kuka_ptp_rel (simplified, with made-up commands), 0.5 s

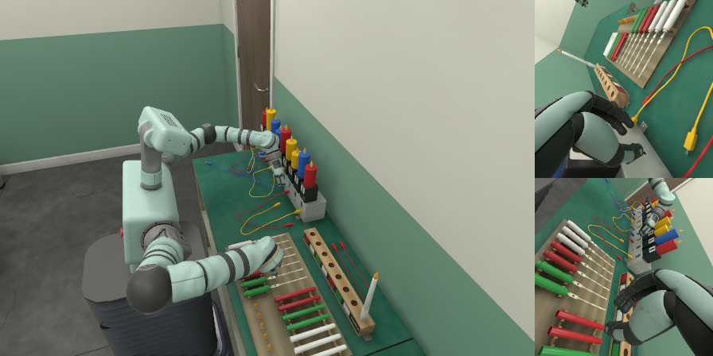R joints 50 131 -43 129 160 -46 -52, 381 -333 239, 18 -9 -98, 43 90 0, 21, tips 13 22 104, 20 56 105, 6 56 105. L joints 77 62 -60 82 135 -71 -51, 592 183 132, 23 -5 -97, 7 100 -4, 21, tips 13 -22 104, 20 -56 105, 5 -56 105. Torso joints 190. Base. Camera 143 -944 1076, 26 76 -60, 95 -32 0

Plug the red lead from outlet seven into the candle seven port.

L: PTP_REL {A1 0.61, A2 -9.96, A3 -6.16, A4 5.30, A5 -15.77, A6 14.88, A7 13.25}
L: GRIP(21.6)
